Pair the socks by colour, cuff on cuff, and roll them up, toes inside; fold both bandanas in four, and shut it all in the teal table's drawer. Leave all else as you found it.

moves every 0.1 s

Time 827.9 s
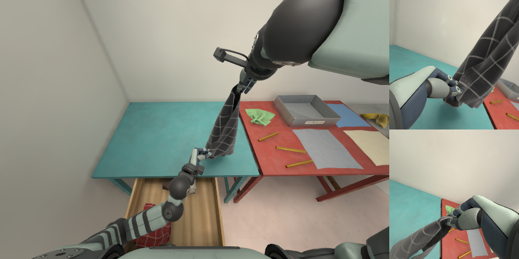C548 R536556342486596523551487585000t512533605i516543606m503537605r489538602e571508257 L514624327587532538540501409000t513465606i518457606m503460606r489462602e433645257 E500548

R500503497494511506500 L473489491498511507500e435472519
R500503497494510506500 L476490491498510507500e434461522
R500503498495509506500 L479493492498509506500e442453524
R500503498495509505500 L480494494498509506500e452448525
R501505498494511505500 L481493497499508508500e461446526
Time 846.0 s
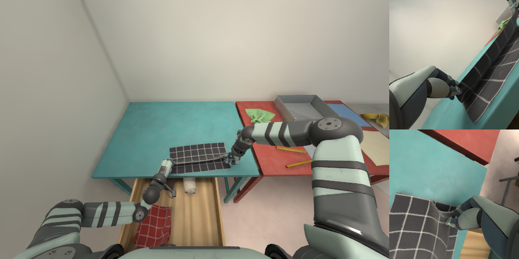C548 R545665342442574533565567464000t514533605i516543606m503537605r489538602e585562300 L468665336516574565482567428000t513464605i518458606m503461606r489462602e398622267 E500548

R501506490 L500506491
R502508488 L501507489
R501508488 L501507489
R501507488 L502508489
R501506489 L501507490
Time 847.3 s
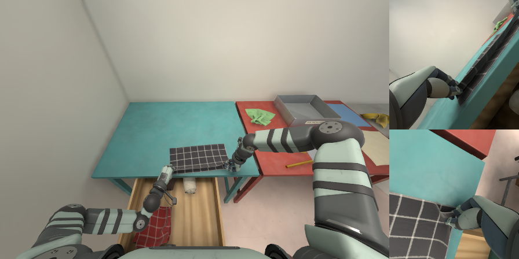C548 R546671335442574533565567463000t514533605i516543606m503537605r489538602e587565299 L469671329516575564482566428000t513464605i518458606m503461606r489462602e400625265 E500548

Rt500501498i502502500m500511501r500508500 L500499499501500500500t500501498i500497499m500492499r500491500
R501498499t499492499i501512501m500513501r500514500 L499498498t500510499i500487501m500489499r499486500
R504498496t498491499i500510499m500516501r500510500 L498499494t500513499i499488499m501486500r500489500
R507498492t499491500i500512499m500510500r500509500 L497499490t500513500i499489499m501488500r500492500
R509498490t499495500i500506498 L497499488t500506500i499496499m500494500r501495500
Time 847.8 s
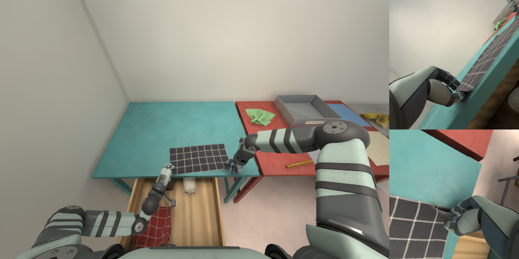C548 R548670333442575533565566463016t512525604i518553606m503554606r489552602e589564298 L468670327516574565481567428018t513475604i518445605m504446605r489448602e399625263 E500548

R508498490t500499500i500503499 L497499488i500499500m500499500r500497500
R508499491 L497499488i500502500
R509499490i500499500 L496499488t500499500
R509499490 L496499488i500501500e497502490
R509497491 L497498488e496502487
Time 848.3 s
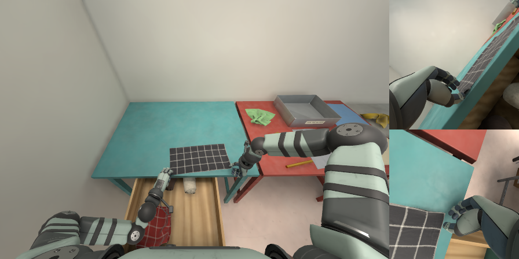C548 R553669328442575533565567463018t513524604i517554605m503555605r489554602e594563295 L466670320516574565481567428017t513476604i518446605m504446605r489446602e397625260 E500548

R510488492 L496490488500500499500e493499487
R511479492500499500500 L495482488e491495489
R511475493 L495479488e490494489
R510476494 L496479489e491495488
R506485496 L498487493e495497492
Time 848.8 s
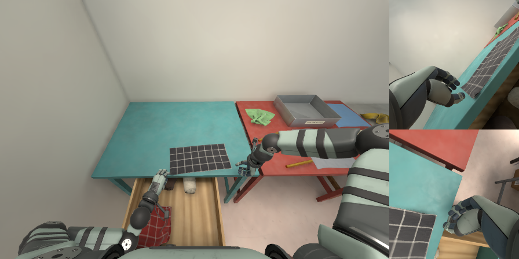C548 R558658325442574533565567464017t513524604i517554605m503555605r489554602e600556288 L464661315517574565482567428017t513475604i518446605m504446605r489445602e392623253 E500548

L499495498
hold
hold
R500497502500493498500t500498500i500502500m500502500r500502500 L501499500500501500500t500503500i500497500m500497500r500497500
R499494504500486496500t500495500i500506500m500505500r500506500 L502498500499502501500t500506500i500494500m500494500r500494500
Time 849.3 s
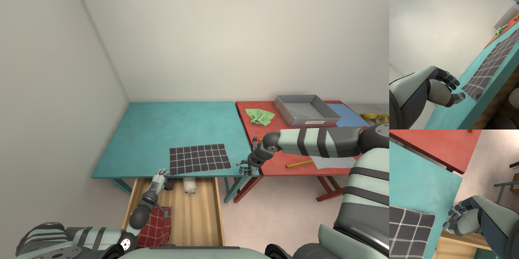C548 R558658325441576528569565469019t513524604i518555605m503555605r489555602e600555288 L464660315517574565481567428019t513476604i518445605m504445605r489444602e391623252 E500548

R498493505500484495500t500491500i500509500m500508500r500509500 L502498500498503501500t500509500i500491500m500491500r500491500
R498494505500483494500t500490500i500510500m500509500r500510500 L502499500498503501500t500510500i500491500m500491500r500491500
R498494505501483494500m500507500 L502499501498503501500t500507500
R498494505501484495500e491496505 L503498501498504501500
R498494504500484495500 L503498501498503500500
